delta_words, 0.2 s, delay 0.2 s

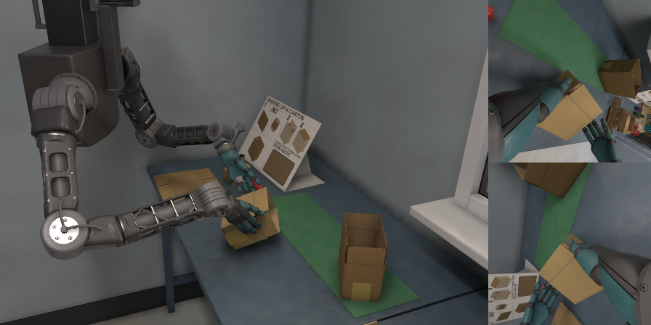R -5 667 1221, 3 7 100, 51 86 -8, 32, tips 56 104 74, 27 145 95, 4 157 96, -18 146 96. L -7 669 1332, 2 6 -100, -50 -86 -6, 31, tips 55 -104 75, 27 -144 96, 4 -155 100, -18 -145 97. Base. Camera 1652, 0 41 91, 100 -1 0

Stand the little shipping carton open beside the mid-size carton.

R left 6 up 6 near 5 tipaway 4 ccw 1 tipright 16 close 2t500500500i500497502m500498504r501497503 L left 2 up 7 away 3 tipnear 4 cw 5 tipright 17 close 3t500500500i500499499m501507507r500500500 B500500500
